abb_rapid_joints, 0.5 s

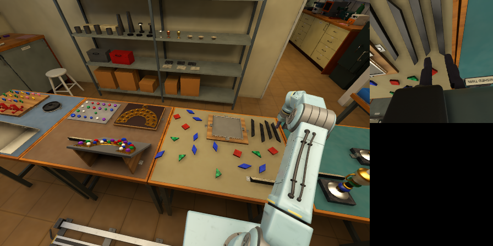R joints 21 62 0 54 -22 77 -44, 696 -249 85, -1 0 -100, 1 -100 0, 25. Torso joints 533. Base. Camera 21 198 703, 70 12 -71, 17 -99 0
MoveAbsJ [21.4,61.8,0.1,53.8,-21.7,76.7,-43.6], vmax, fine, tool0;
g_MoveTo 24.5;
Set_torso [532.6];
Set_base [0.0,0.0,0.0];

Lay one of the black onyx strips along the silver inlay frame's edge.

MoveAbsJ [21.7,70.0,-0.2,43.0,-22.4,79.6,-45.2], vmax, fine, tool0;
Set_base [0.0,-0.2,0.0];
